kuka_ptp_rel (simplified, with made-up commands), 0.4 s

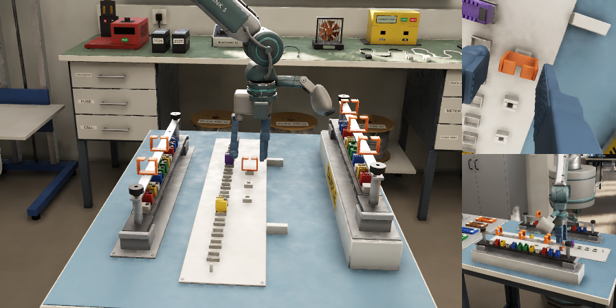R joints -25 77 55 0 48 105, 674 302 50, 0 0 -100, 98 18 0, 49. Torso joints 411. Base. Camera 874 -800 504, -22 90 -38, 97 24 1

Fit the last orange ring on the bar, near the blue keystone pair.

PTP_REL {A1 -0.08, A2 2.28, A3 -1.30, A4 -0.01, A5 -1.00, A6 0.09}
